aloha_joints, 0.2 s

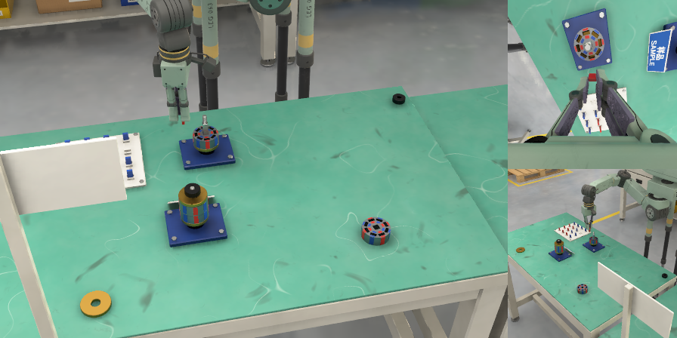R joints 101 107 -80 114 -70 92 -61, 554 -282 130, 0 0 -100, 97 -24 0, 12. Torso joints 618. Base. Camera 1831 -388 1088, -73 16 -67, 21 98 0
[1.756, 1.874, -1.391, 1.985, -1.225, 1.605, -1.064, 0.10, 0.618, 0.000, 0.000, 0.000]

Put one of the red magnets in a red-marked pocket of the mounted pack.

[1.729, 1.856, -1.378, 2.007, -1.225, 1.618, -1.177, 0.06, 0.618, 0.000, 0.000, 0.000]
